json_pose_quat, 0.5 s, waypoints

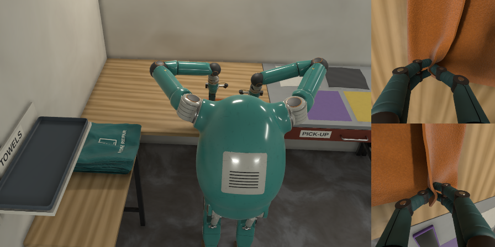R 461 -101 842, 35 1 -93, 93 1 35, 0, tips 0 -6 146, 12 7 148, -12 5 147. L 488 122 844, 18 0 -98, -98 -1 -18, 0, tips 0 3 145, 12 -11 146, -12 -10 146. Base. Camera -1242 187 2074, 77 4 -63, 5 -100 0
{"right": {"position": [0.461, -0.101, 0.842], "rotation": [0.126, 0.691, 0.700, 0.129], "gripper": 0.000, "thumb": [0.000, -0.006, 0.146], "index": [0.012, 0.007, 0.148], "middle": [-0.012, 0.005, 0.147]}, "left": {"position": [0.488, 0.122, 0.844], "rotation": [0.063, -0.706, 0.702, -0.063], "gripper": 0.000, "thumb": [0.000, 0.003, 0.145], "index": [0.012, -0.011, 0.146], "middle": [-0.012, -0.010, 0.146]}, "base": [0.000, 0.000, 0.000]}

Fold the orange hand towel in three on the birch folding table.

{"right": {"position": [0.459, -0.100, 0.839], "rotation": [0.092, 0.700, 0.702, 0.094], "thumb": [0.000, 0.020, 0.129], "index": [0.012, -0.016, 0.136], "middle": [-0.012, -0.016, 0.135]}, "left": {"position": [0.479, 0.122, 0.840], "rotation": [0.033, -0.709, 0.703, -0.037], "thumb": [0.000, -0.022, 0.129], "index": [0.012, 0.009, 0.137], "middle": [-0.012, 0.008, 0.137]}, "base": [-0.001, 0.000, 0.000]}
